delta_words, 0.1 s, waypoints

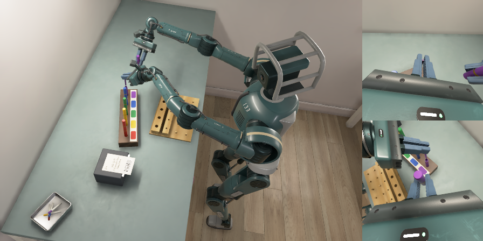R -149 1011 1136, -31 77 -57, -88 0 47, 15. L -216 1037 1056, -76 51 40, 47 0 88, 6. Base. Camera 1219, 6 80 60, 100 -7 0

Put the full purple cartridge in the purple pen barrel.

R right 0 cw 1 close 15 L down 14 cw 1 B500500501
